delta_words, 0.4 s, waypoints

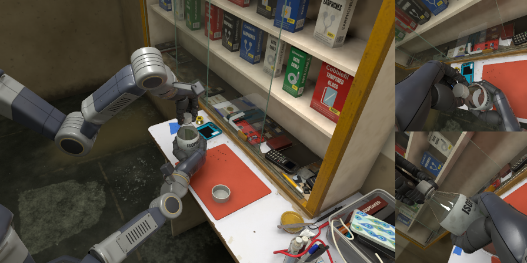R -35 597 698, -30 -7 95, 95 -10 29, 33, tips 16 24 122, 21 74 125, 5 69 123, -11 71 120, -27 80 108. L -29 502 662, 2 100 1, -47 2 -88, 16, tips 3 -37 124, 26 -65 127, 3 -71 125, -13 -74 122, -27 -76 109. Camera 699, 0 63 77, 100 0 0

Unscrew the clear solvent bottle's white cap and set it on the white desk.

R right 4 down 3 cw 1 tipleft 1 close 15t502538487i500480496m500491496r499498500l500495500 L near 6 tipnear 1 ccw 6 close 15t530465484i495515496m502524490r500500500l500500500
